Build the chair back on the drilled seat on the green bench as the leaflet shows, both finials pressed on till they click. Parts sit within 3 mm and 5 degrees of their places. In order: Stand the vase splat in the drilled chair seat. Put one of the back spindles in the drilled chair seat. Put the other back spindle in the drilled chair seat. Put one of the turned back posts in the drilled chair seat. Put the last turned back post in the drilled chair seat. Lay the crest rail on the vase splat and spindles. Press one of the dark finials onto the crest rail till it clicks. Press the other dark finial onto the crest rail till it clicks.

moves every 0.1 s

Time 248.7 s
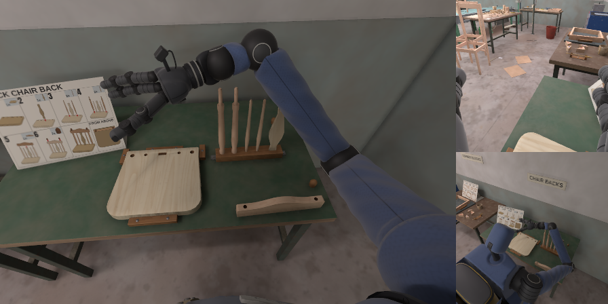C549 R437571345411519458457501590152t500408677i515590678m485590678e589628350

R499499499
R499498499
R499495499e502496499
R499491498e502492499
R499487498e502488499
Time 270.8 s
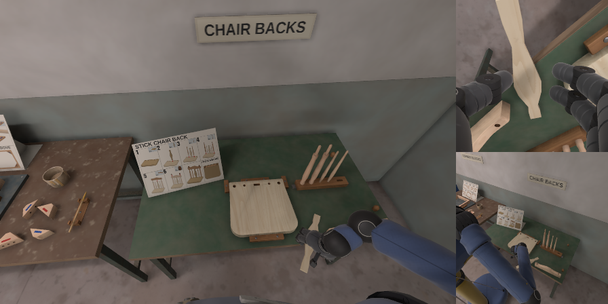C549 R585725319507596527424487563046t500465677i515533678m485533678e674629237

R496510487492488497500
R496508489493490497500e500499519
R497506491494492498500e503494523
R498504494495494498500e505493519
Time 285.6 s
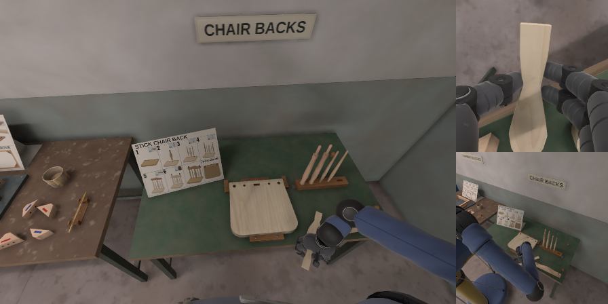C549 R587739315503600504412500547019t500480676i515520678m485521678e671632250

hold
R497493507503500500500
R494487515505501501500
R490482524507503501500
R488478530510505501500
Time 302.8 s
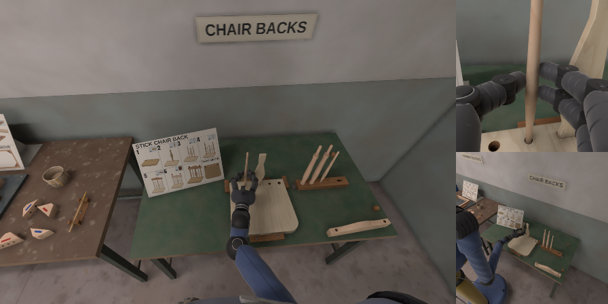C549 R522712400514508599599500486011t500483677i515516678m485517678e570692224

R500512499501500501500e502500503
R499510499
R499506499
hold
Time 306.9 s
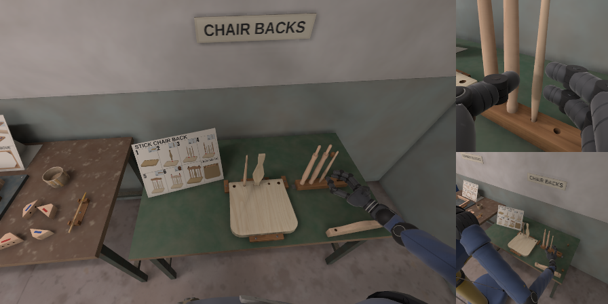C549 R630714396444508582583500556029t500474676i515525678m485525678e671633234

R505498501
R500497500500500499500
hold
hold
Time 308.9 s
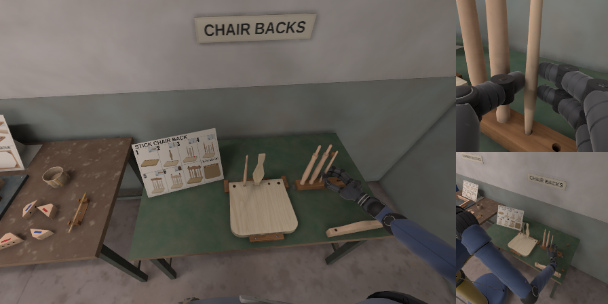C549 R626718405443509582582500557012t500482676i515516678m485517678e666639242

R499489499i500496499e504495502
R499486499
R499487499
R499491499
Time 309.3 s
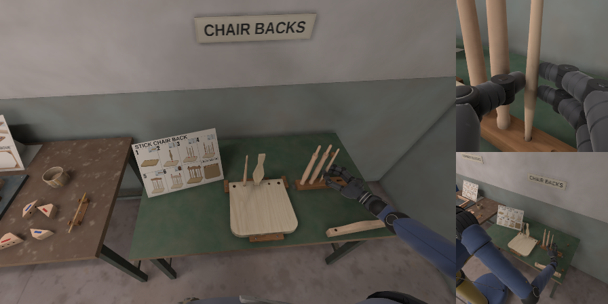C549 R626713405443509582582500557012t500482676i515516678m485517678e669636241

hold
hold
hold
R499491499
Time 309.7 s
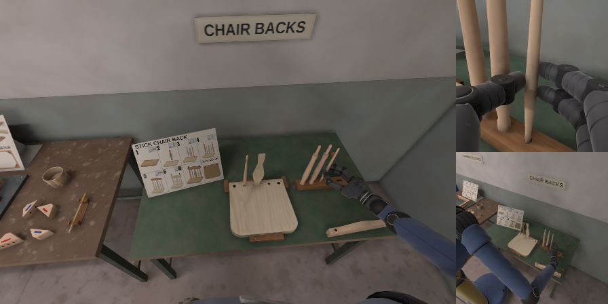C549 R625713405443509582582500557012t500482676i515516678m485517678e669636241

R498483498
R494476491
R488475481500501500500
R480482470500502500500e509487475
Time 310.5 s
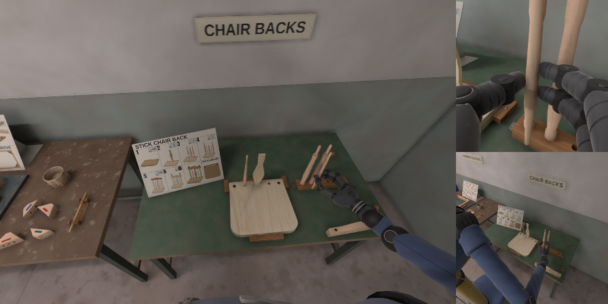C549 R606703390447509585585500553012t500482676i515516678m485517678e673629227

R448500501500502500500
R449499507500502500500
R448499509500502500500
R448499510500503500500e478528509
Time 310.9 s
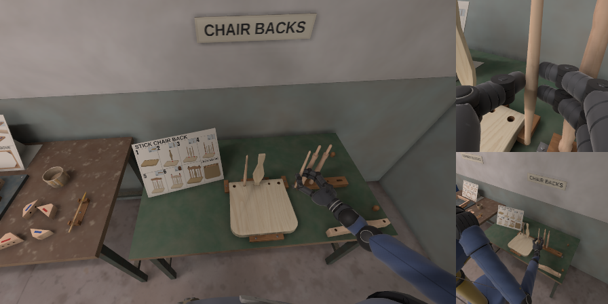C549 R587704393450509586586500550012t500482676i515516678m485517678e665641227

R449499511
R449499511500502500500
R451499511500502499500
R457502510499502499500
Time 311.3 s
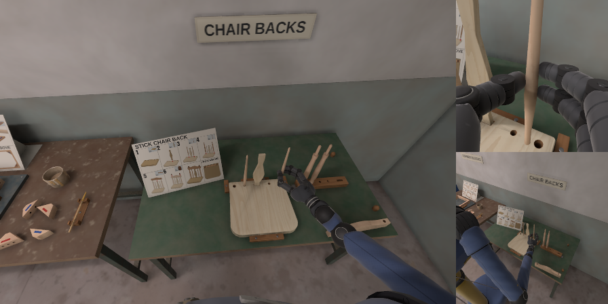C549 R564704398453509588588500547012t500482676i515516678m485517678e654653231

R465504511500502500500e478521512
R477508509e483515511
R487508508
R494506504
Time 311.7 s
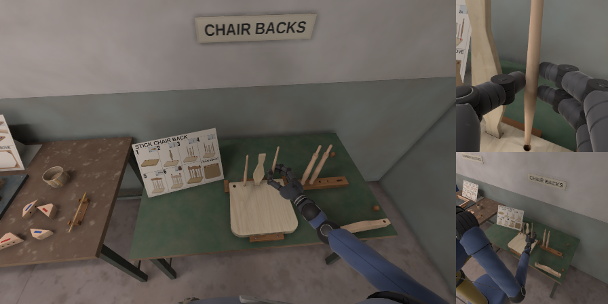C549 R556708402455509589589500545012t500482676i515516678m485517678e646660236

hold
hold
hold
R500502498
R501507498
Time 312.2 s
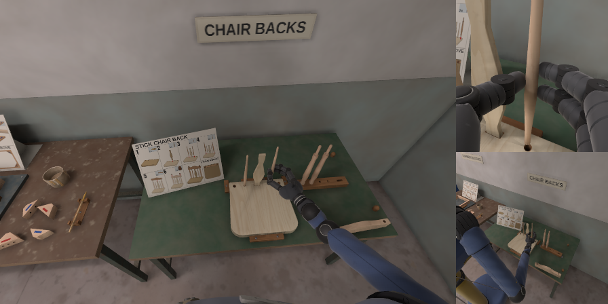C549 R556708402455509589589500546012t500482676i515516678m485517678e646661236

R501509498
R500508499
R499509499
R499511499
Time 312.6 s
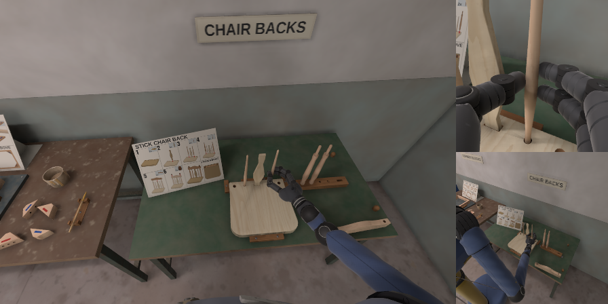C549 R556713402455509589589500546012t500482676i515516678m485517678e644662236

R499512498
R500510498
R499505499
R499501499
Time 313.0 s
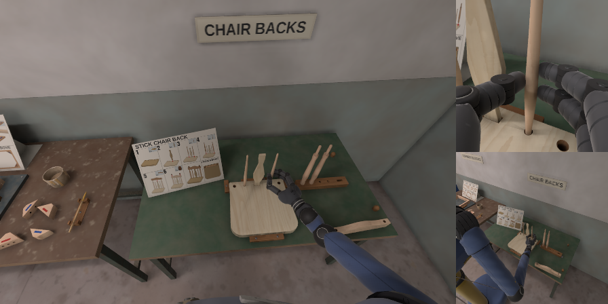C549 R556717402455509589589500546012t500482676i515516678m485517678e642664236

hold
hold
Rt500504499i500497499m500497499
R499497499t500501500i500499500m500499500
Rt500499500i500501500m500501500
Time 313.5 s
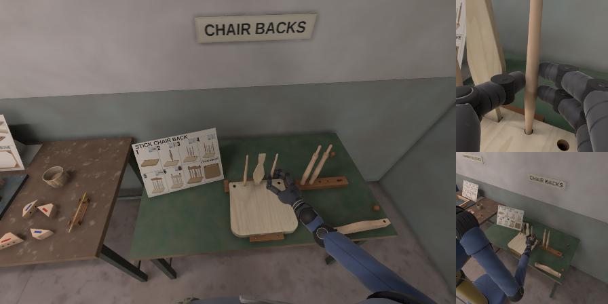C549 R556717402455509589589500546012t500482677i515516678m485517678e642664236

Rt500498500i500502500m500502500
Rt500497500i500504500m500504500
Rt500496500i500505500m500505500
Rt500494500i500507500m500506500
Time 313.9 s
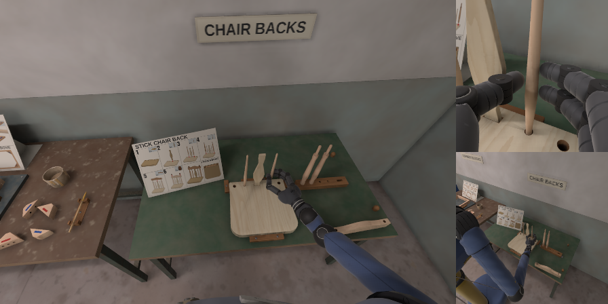C549 R556717402455509589589500546019t500478677i515519678m485521678e642664236

Ri500506500
hold
R502499494
R506498486t500499500i500501500m500501500
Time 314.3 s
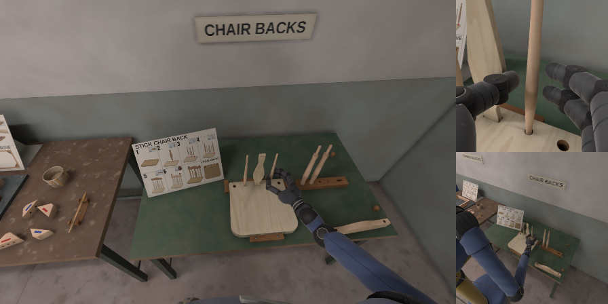C549 R556717401455509589589500546028t500474677i515525678m485525678e642663235

R513497475t500495500i500505500m500505500e516487483
R521496466500500499500
R533495467499498498500
R542493472497496498500
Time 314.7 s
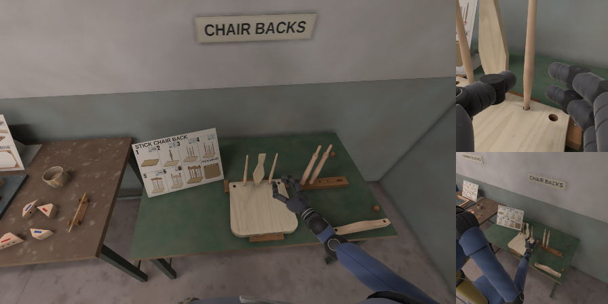C549 R565716389454511588589499546037t500469677i515529678m485529678e652655227

R550490481495495497500e545453495
R553489486494494496500e546448502
R554489495494494496500e542449508
R553489502494493496500e536452514
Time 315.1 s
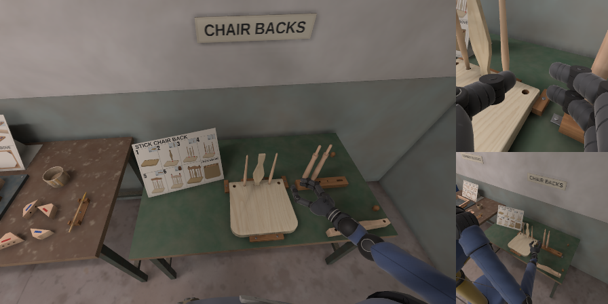C549 R587713383448520583585499553038t500469677i515530678m485530678e669635226

R552488511494493496500e530456519
R553488518494494496500e525461523
R548490521494495496500
R543491522494495496500
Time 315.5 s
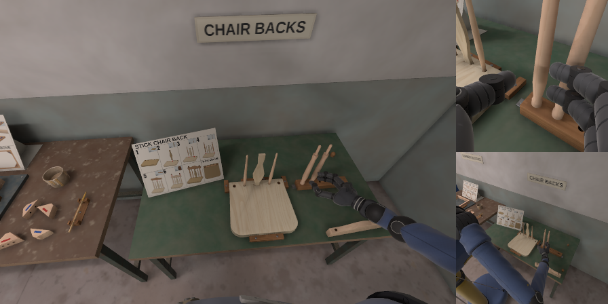C549 R609709390443530576580499560038t500469677i515530678m485530678e680618235

R533491519495495497500
R524493514497497498500
R513496507498499498500
hold
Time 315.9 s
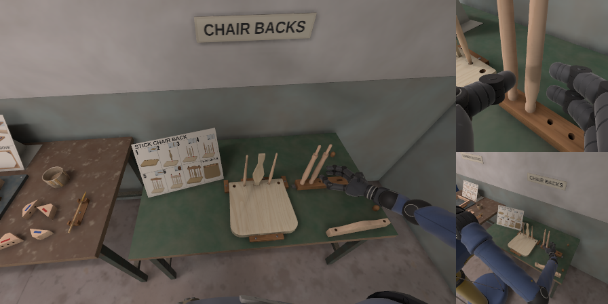C549 R620707396440535572577500564038t500469677i515530678m485530678e683613240

hold
hold
R495502504
R491505509t500504500i500496500m500496500
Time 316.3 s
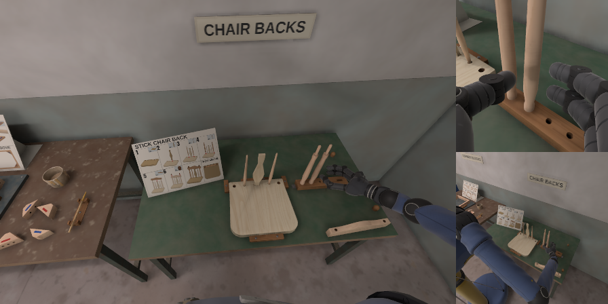C549 R619708397440536572577500564038t500469677i515530678m485530678e682614241

R488506512t500503499i500497499m500498499
R487505513t500503500i500496500m500497500
R487504512t500502499i500498499
R490501510t500505499i500496499m500496499
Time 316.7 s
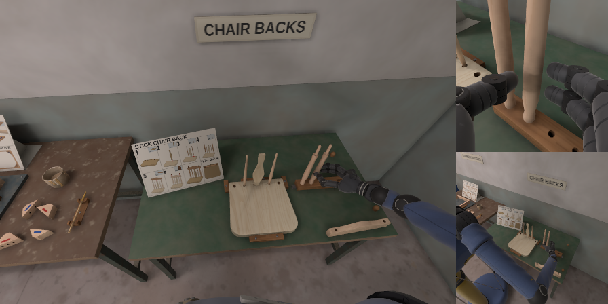C549 R615710402440536572577500564032t500472676i515526678m485527678e679620245

R493500505t500504500i500495500m500495500
Ri500496501
R499498500t500503501i500497501m500496501
Rt500504500i500496500m500496500
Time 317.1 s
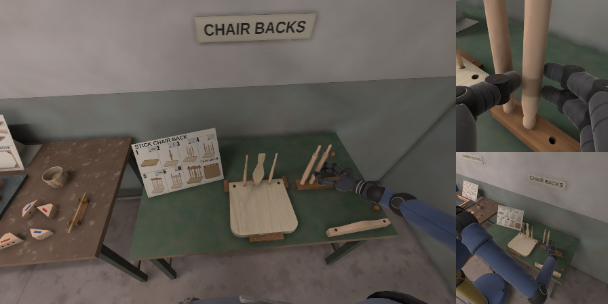C549 R613711404440536572577500564023t500476676i515522678m485522678e678622246

Rt500504500i500495500m500495500
Rt500499500i500495500m500500499
Rt500503499i500498499m500498499
Rt500506498i500497498m500496498
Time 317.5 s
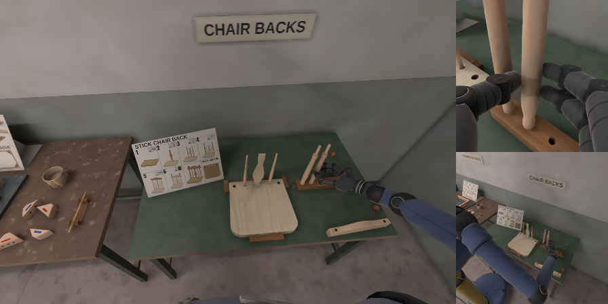C549 R613711404440536572577500564021t500476677i515519679m485521678e678622246

Rt500510497i500496498m500494499
R499494499i500495498m500494498
R499489499
R499487499i500494498m500493498e504492502
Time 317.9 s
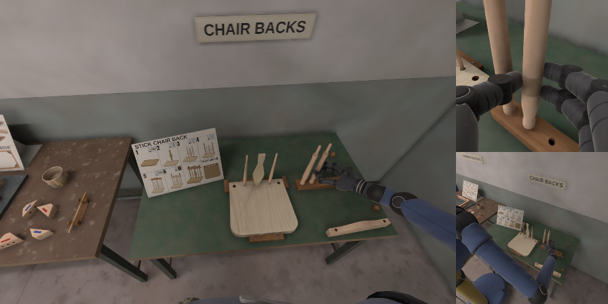C549 R613709404440536572577500564019t500479677i515520678m485521678e678621246

R499488499
R499492499
R499496499
hold
hold
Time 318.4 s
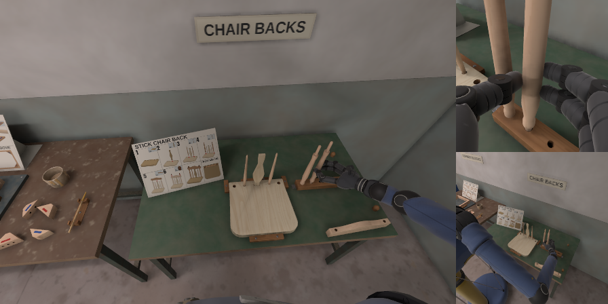C549 R613707404440536572577500564019t500479677i515520678m485520678e680618246

R499489499
R498480497
R493474488500502500500
R485475476500505500500e512478483
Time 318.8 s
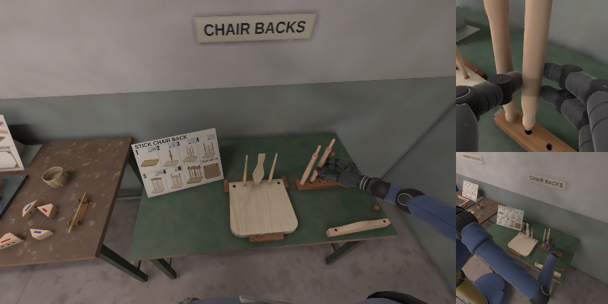C549 R612700402441536572578500563019t500479677i515520678m485520678e682614244

R476483465501508500500e511478479
R467493459501510501500e505489476
R457499463500512501500
R451500472500513500500
